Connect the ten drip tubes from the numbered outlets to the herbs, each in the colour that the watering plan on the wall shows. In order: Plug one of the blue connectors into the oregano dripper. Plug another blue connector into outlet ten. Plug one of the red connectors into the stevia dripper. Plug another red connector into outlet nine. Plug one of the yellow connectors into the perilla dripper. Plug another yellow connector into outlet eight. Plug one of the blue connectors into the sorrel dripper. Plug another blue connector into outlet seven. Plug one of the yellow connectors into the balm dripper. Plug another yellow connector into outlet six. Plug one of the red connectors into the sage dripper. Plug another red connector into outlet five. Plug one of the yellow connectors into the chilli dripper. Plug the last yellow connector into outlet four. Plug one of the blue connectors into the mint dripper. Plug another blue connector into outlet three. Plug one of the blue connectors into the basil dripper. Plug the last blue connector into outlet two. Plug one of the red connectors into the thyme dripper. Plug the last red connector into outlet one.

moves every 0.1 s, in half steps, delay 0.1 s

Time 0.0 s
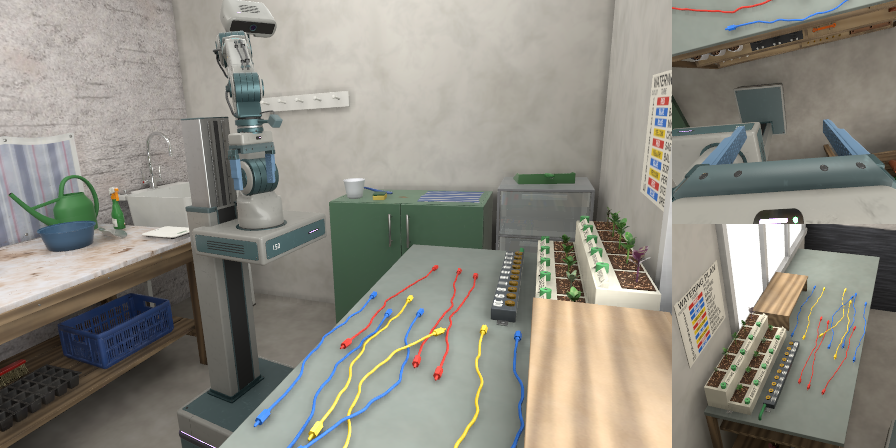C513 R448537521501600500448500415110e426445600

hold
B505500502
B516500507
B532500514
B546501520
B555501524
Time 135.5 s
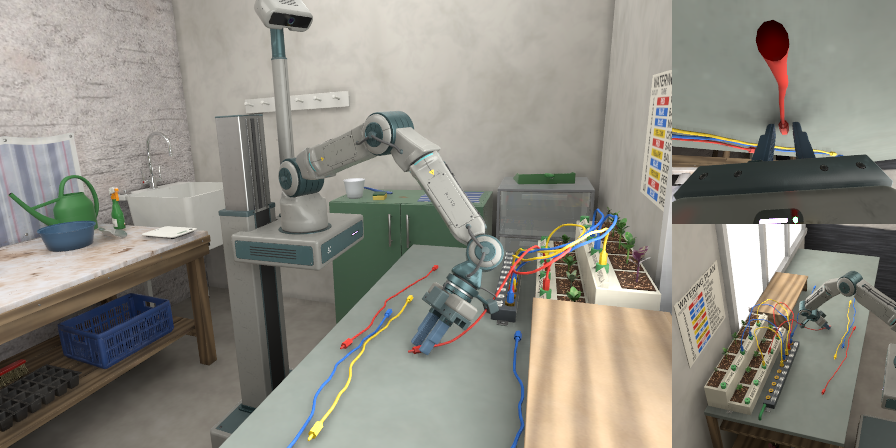C513 R537616452439577480532500405024e530510512

hold
hold
hold
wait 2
R502468504500500498500
R508438510502502494500
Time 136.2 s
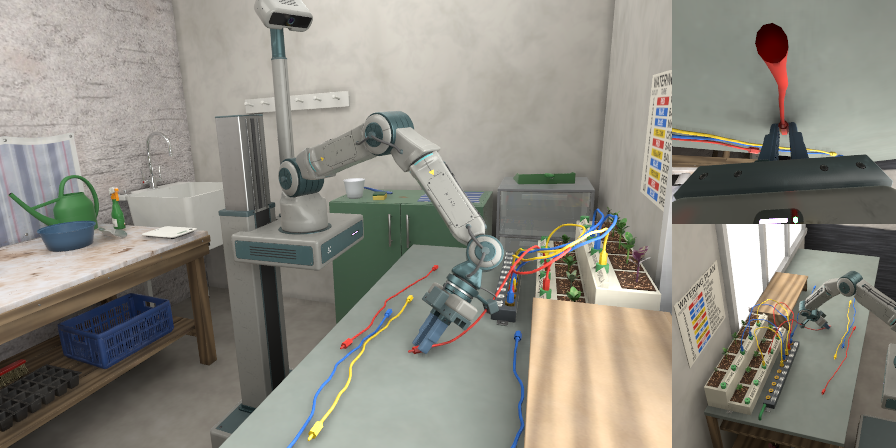C513 R537616452439577480532500405013e530510512

R524426532504508484500
R540438552508514474500
R555458567510516468500
R557476571510518466500
R559488573510518464500
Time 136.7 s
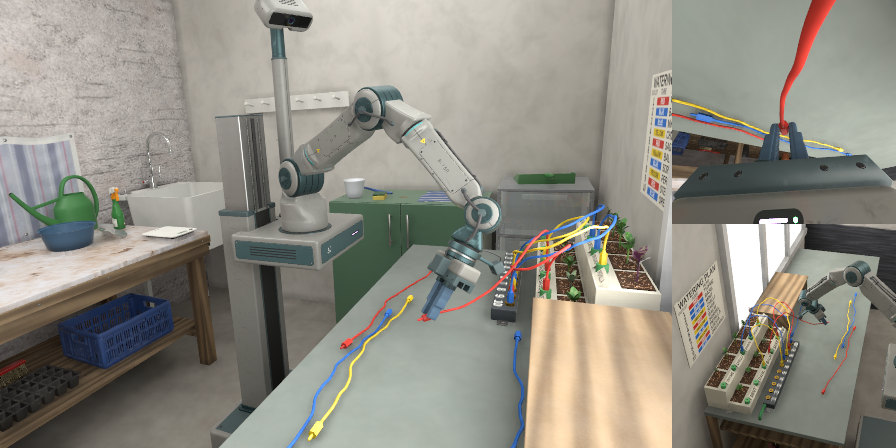C513 R545601462452587487524499403013e525494517

R559490573508518464500
R559490575506516464500
R559490575506516464500
R559490573506518462500
R557492573504518462500
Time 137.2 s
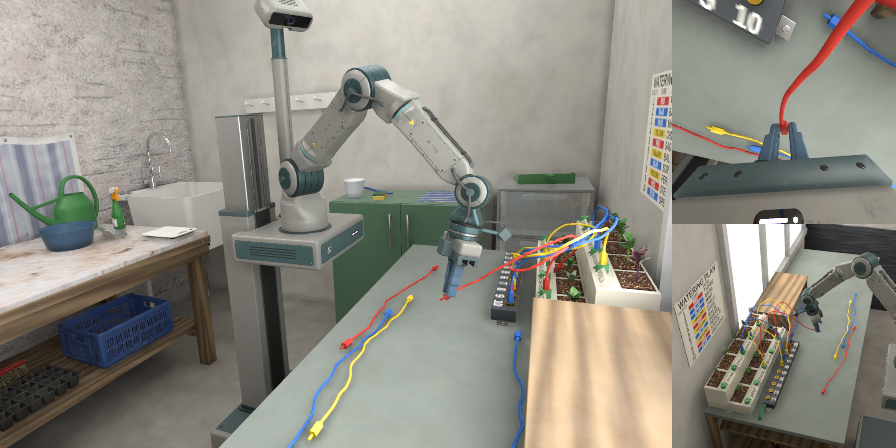C513 R560598481481598498509499400013e519482522

R559492573502518462500
R559490575500516464500
R559490573500516464500
R559490575500516464500
R557490573498518462500
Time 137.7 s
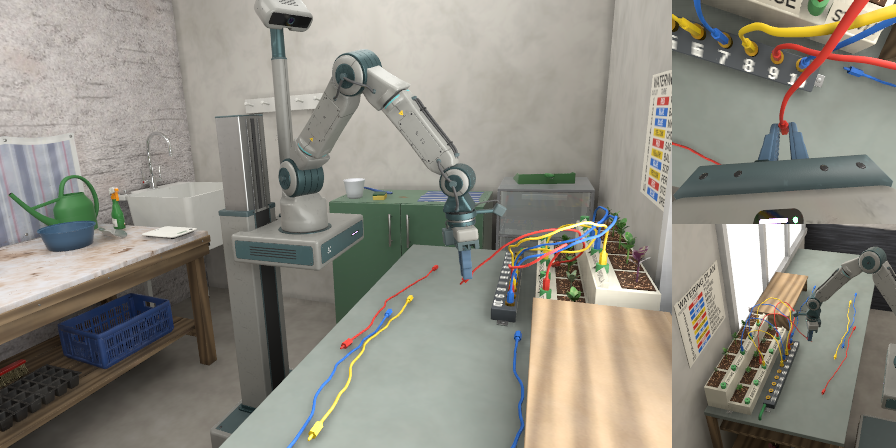C513 R576596500514599499493499400013e514473528

R557490573496518462500
R557490575494516464500
R557492575494516464500
R557492573492516464500
R557492573492516464500
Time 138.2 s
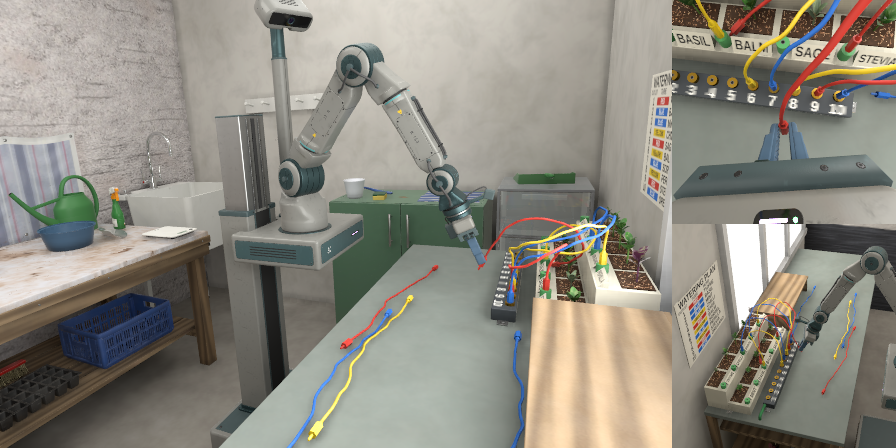C513 R591593519544589490477500403013e518468540

R561494571490518466500
R563498567488518466500
R573512555488516468500
R578526539488514472500
R570536513492508482500
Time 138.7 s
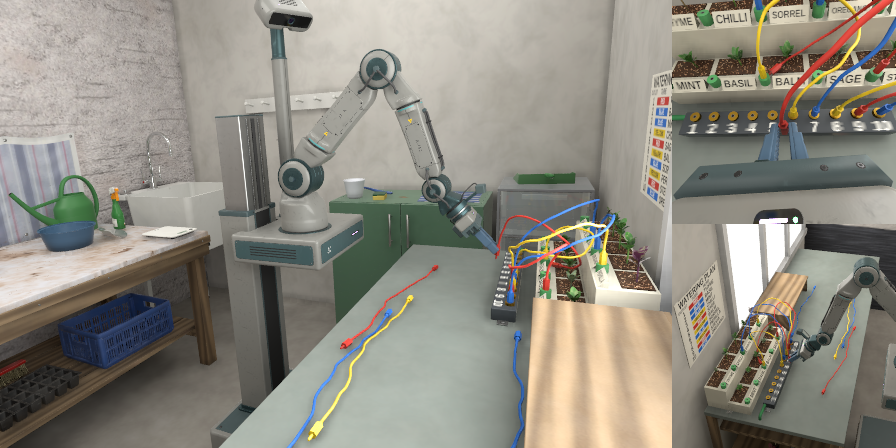C513 R607593537566570474463500407013e534471560

R552536498496504492500
R526522490
hold
R500500500
hold
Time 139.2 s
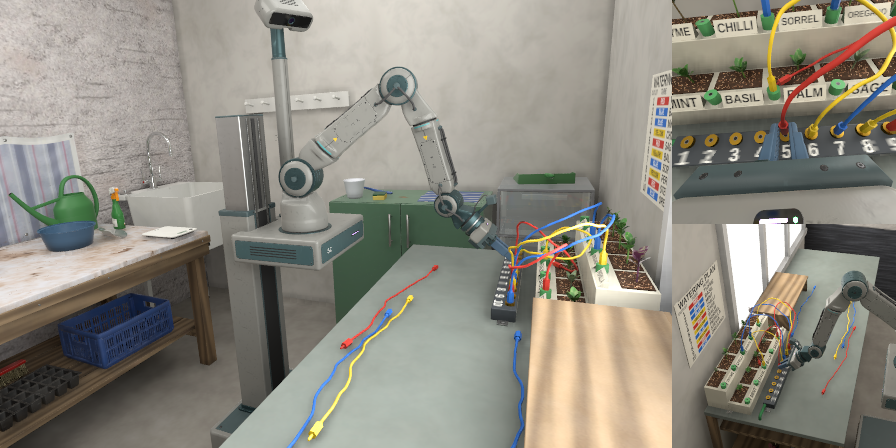C513 R619600538570564468459500409013e544481563

hold
hold
hold
R502504498
R502508496
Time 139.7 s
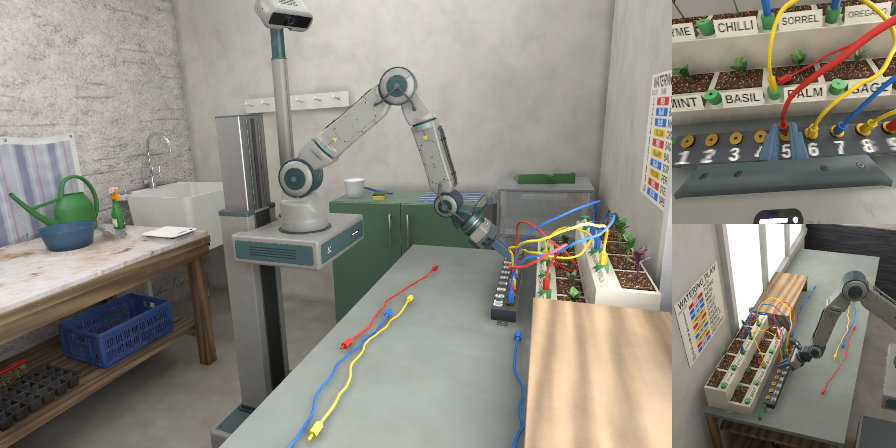C513 R619600538570564468459500409013e544481563

R502512496
R500516498
R500520500
R500524500
R500528500502500502500
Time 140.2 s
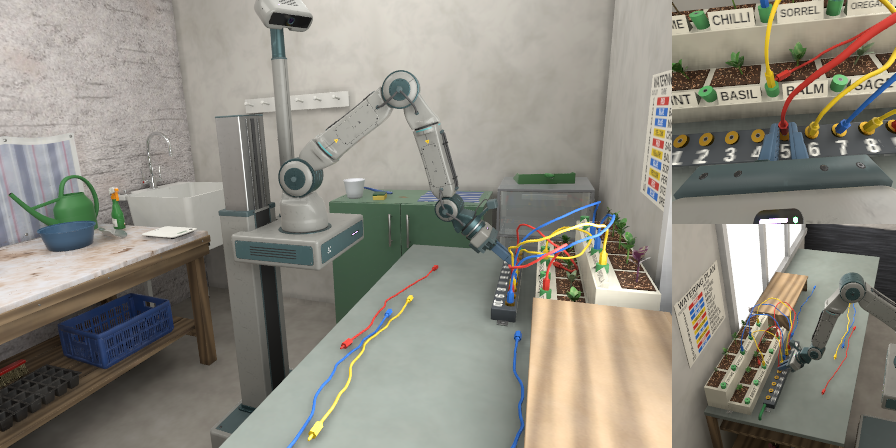C513 R619603537570564468459500409013e546484562

R500532500502500504500
R500530500
R500520500
R500512500502500504500
R498504500502500502500
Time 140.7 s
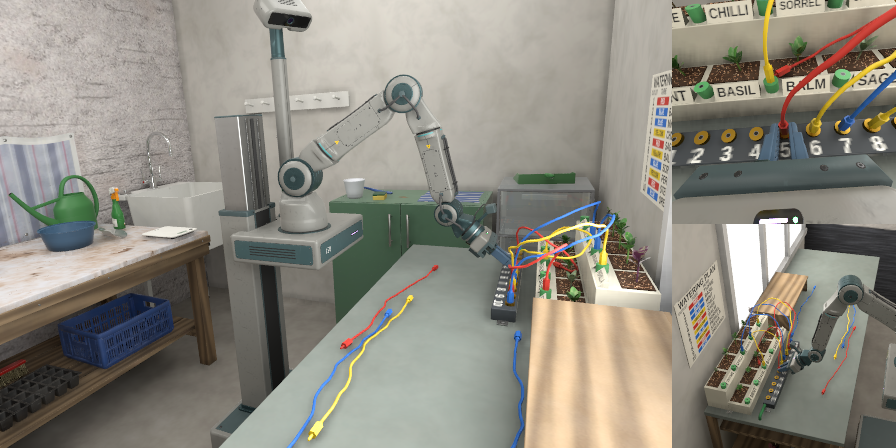C513 R619606537571563468459500409013e548486561

R498500500
R498496500
hold
hold
R498488500
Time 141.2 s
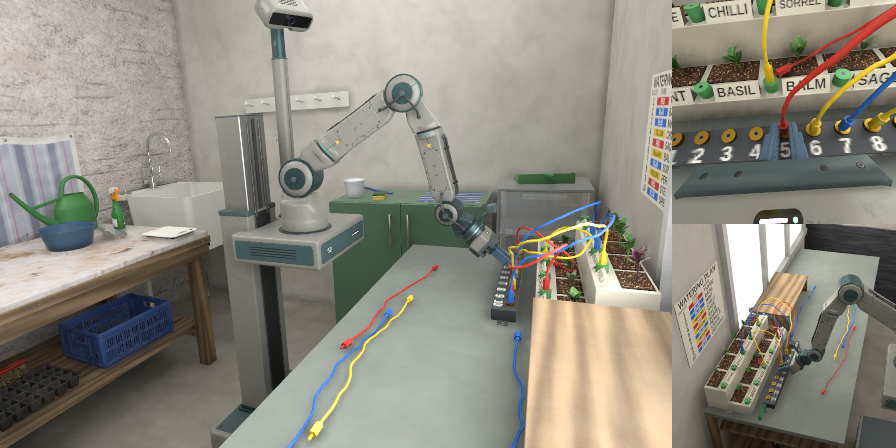C513 R619606537570564469459500409013e547486561

R498480500
R498468500498500498500
R498458500
R496448502
R494434504502500504500
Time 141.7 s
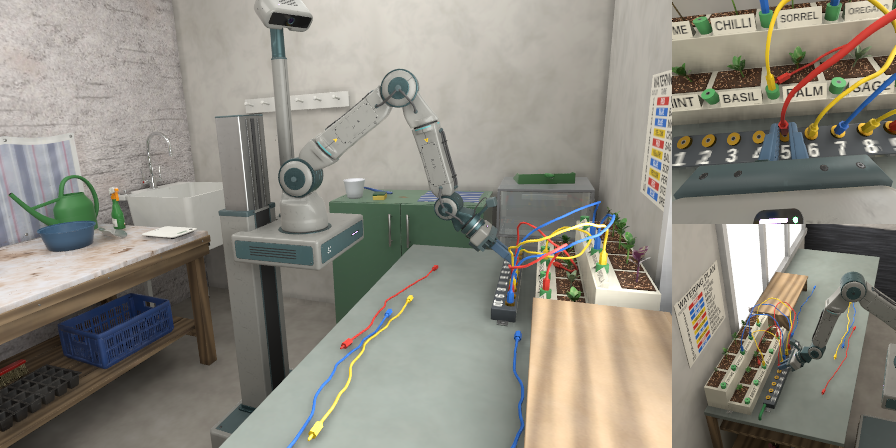C513 R619600537571563468459500409013e544482562

R478420512506500514500
R464416518510500524500
R454422526512500532500
R446432531514500536500
R442436535516500538500
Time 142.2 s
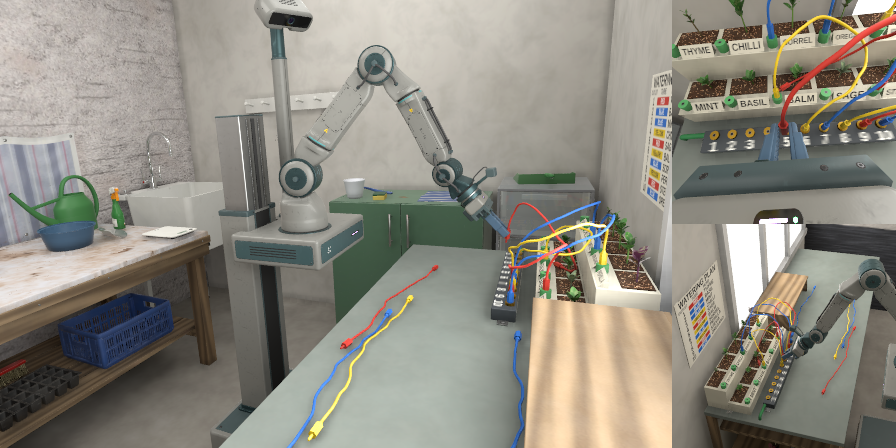C513 R612581541561574473459500409013e528465571

R442438535516500538500
R442438535514500536500e455474566
R440438533514502538500e456478538
R440438531514502538500e460480520
R440438533514500538500
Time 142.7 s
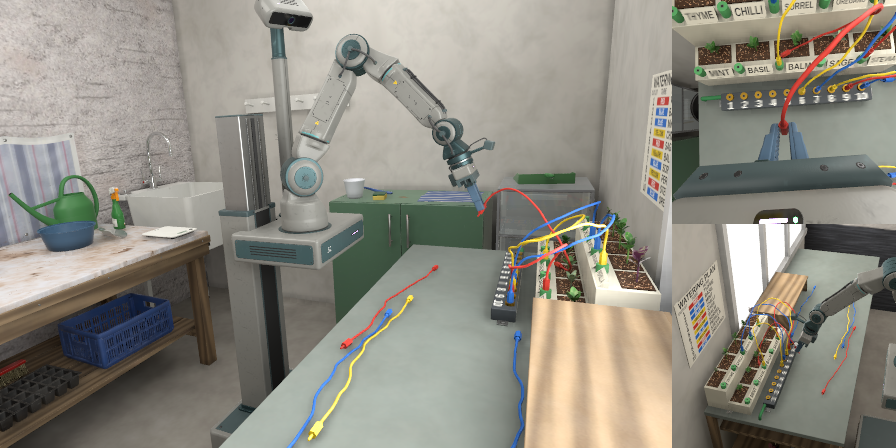C513 R597564551534593485460501409013e515456589

R442438535514500538500
R440438533514502538500
R440440533516502538500
R440440533516504536500
R440442533516508536500
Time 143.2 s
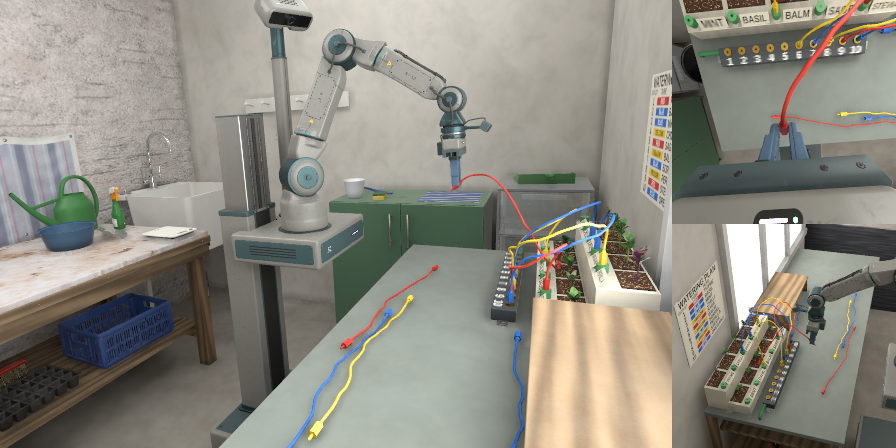C513 R582548560503600499459500409013e506452589

R440442533516510536500
R440444533516510536500
R438442533516510534500
R432438537516510530500
R428432541512510524500
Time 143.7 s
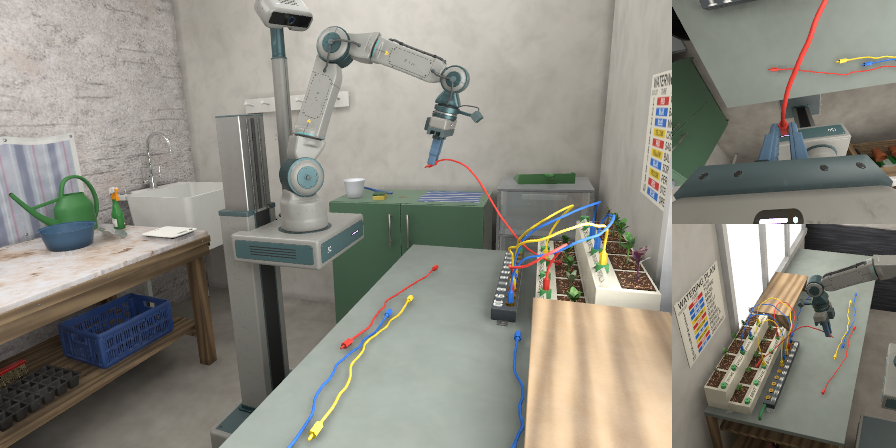C513 R566533568474595515452500412013e502450587

R424430541508512514500
R424430541502512506500
R426432539500510502500
R434438535500510502500
R448452526
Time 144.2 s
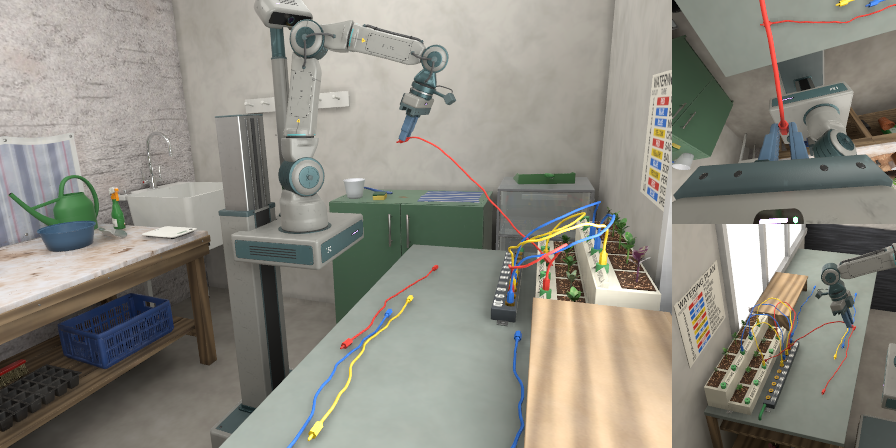C513 R547515579466591524444500417013e482445580

R464466518
R482482510
hold
hold
hold
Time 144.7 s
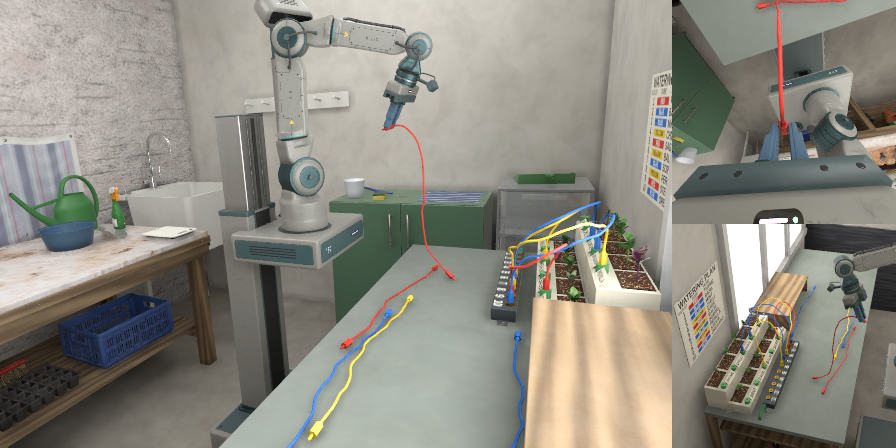C513 R539508583466591525441500419013e472445574

hold
hold
hold
hold
hold
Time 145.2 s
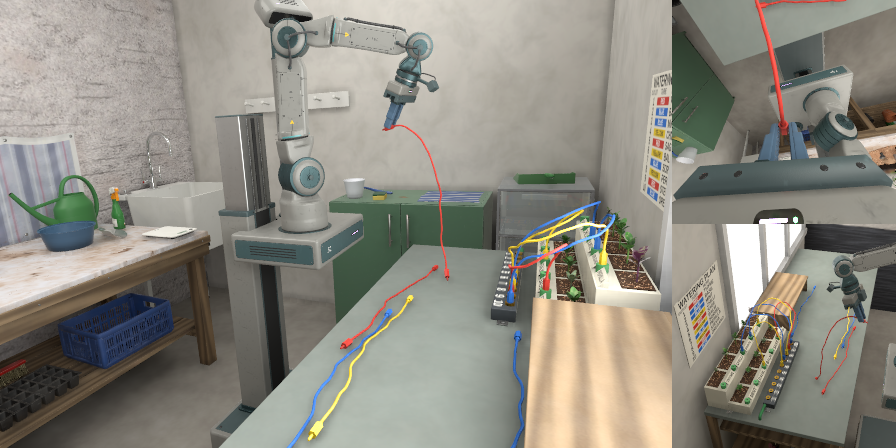C513 R539508583466591525441500419013e472445574

hold
hold
hold
hold
hold
